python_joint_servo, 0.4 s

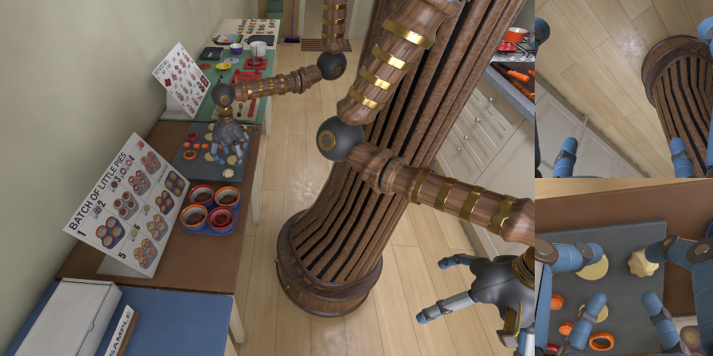R joints 9 -13 -7 102 -1 -89 -16, 440 -236 91, 0 1 -100, 97 25 0, 72, tips 0 -45 179, 45 0 179, 0 46 179, -46 0 179. L joints -23 26 128 120 -20 -103 53, 110 589 223, 0 0 -100, 97 -25 0, 195, tips 0 110 179, 110 0 179, 0 -110 179, -110 0 179. Torso joints 707. Base. Camera 580 623 841, -23 -66 -72, -94 34 -1
right.servo_j([0.161, -0.218, -0.129, 1.779, -0.017, -1.559, -0.283])
right.gripper.move(0.072)
right.move_thumb(0.000, -0.045, 0.179)
right.move_index(0.045, 0.000, 0.179)
right.move_middle(0.000, 0.046, 0.179)
right.move_ring(-0.046, 0.000, 0.179)
left.servo_j([-0.402, 0.451, 2.231, 2.102, -0.357, -1.799, 0.923])
left.gripper.move(0.195)
left.move_thumb(0.000, 0.110, 0.179)
left.move_index(0.110, 0.000, 0.179)
left.move_middle(0.000, -0.110, 0.179)
left.move_ring(-0.110, 0.000, 0.179)
torso.move(0.707)
base.move(0.000, 0.000, 0.000)

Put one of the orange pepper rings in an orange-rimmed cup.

right.servo_j([0.219, -0.270, 0.023, 1.809, 0.009, -1.538, -0.489])
right.move_thumb(0.000, -0.046, 0.179)
right.move_ring(-0.045, 0.000, 0.179)
